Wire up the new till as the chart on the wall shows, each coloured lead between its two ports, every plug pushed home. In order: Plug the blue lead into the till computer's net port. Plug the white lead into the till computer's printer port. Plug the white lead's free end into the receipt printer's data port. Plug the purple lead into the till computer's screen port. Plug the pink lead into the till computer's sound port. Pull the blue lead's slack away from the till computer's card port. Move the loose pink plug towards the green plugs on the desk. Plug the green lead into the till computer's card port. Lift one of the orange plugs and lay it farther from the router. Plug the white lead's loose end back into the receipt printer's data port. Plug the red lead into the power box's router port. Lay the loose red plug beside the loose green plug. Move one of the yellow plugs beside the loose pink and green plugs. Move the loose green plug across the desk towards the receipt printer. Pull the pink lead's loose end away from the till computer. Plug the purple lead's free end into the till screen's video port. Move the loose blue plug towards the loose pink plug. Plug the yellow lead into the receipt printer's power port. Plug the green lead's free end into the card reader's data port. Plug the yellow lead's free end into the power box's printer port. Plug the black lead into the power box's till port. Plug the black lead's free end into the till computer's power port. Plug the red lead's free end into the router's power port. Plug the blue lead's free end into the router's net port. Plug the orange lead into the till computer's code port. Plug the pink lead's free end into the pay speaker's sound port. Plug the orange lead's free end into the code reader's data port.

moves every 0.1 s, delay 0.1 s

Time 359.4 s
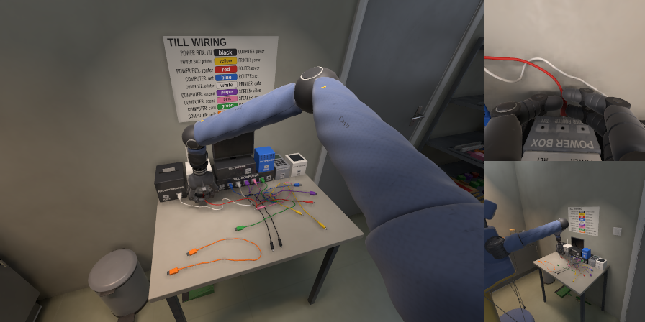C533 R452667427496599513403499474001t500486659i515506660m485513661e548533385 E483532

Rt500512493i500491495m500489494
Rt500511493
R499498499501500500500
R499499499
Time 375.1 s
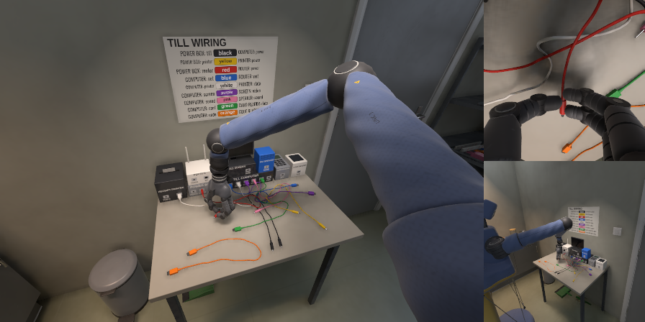C533 R475669402494599490585500448002t500485659i515506661m485511661e570528383 E483532

R510513491499495500500
R506512495500497499500
R502507498
R500503499
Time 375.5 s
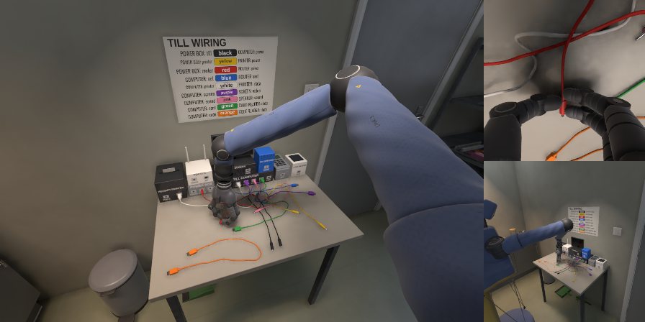C533 R478674400495599489588499452002t500485659i515506661m485511661e571531383 E483532

hold
hold
R499499499
hold
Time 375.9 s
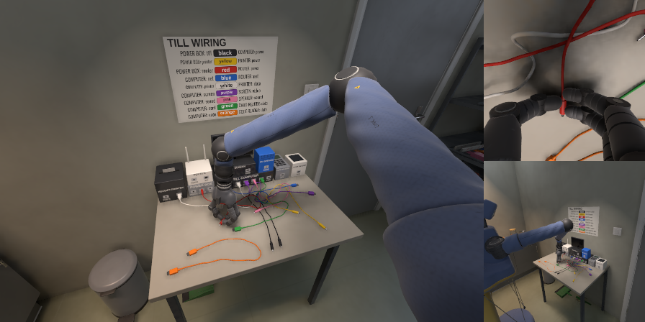C533 R478675400495599489588499452002t500485659i515506661m485511661e571531383 E483532

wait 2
Rt500514491i500489493m500489493
Rt500507495i500498496m500496496
Rt500498499i500509499m500504499
Rt500495500i500512499m500507499
